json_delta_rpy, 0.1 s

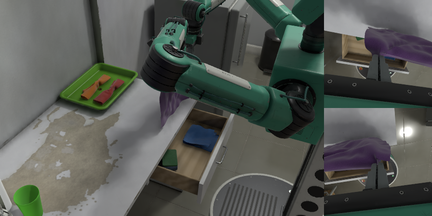R 494 -111 998, -1 -1 -100, -2 -100 1, 2. L 498 72 999, 0 0 -100, 0 -100 0, 2. Base. Camera 124 1059 1692, 31 -72 -62, -92 -40 1

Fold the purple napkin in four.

{"right": {"position": {"x": 2.7, "y": 0.0, "z": -4.4}, "grip": 0.03}, "left": {"position": {"x": 1.8, "y": 0.8, "z": -4.6}, "grip": 0.03}}
